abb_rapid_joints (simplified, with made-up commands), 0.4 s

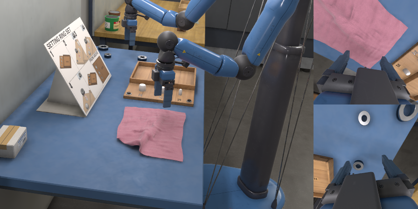R joints 46 27 79 0 -107 -46, 436 -588 100, 0 0 -100, 0 -100 0, 94. L joints -9 14 100 0 -114 9, 504 148 102, 0 0 -100, 0 -100 0, 94. Torso joints 732. Base. Camera 995 1390 722, -32 -84 -44, -95 32 8
T_ROB_R: MoveAbsJ [46.2,27.3,79.2,0.0,-106.5,-46.2], v10, fine, tool0;
T_ROB_R: g_MoveTo 94.0;
T_ROB_L: MoveAbsJ [-8.9,13.8,99.8,0.0,-113.5,8.9], v10, fine, tool0;
T_ROB_L: g_MoveTo 94.0;
Set_torso [731.9];
Set_base [0.0,0.0,0.0];

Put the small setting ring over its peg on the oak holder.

T_ROB_R: MoveAbsJ [46.1,27.0,79.9,-0.1,-106.8,-46.1], v150, fine, tool0;
T_ROB_L: MoveAbsJ [-8.6,13.7,99.9,0.1,-113.5,8.7], v20, fine, tool0;
Set_base [12.6,-34.9,3.4];
